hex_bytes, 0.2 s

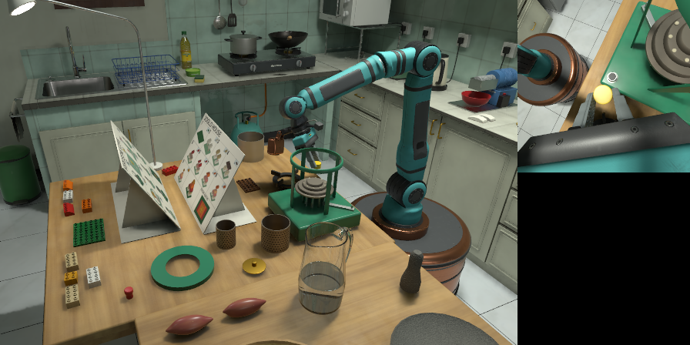R 216 679 1365, 41 88 -22, -49 0 -87, 31. Base. Camera 811, 0 47 88, 100 -1 0

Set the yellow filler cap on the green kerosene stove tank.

80780283F800800800C03800800800
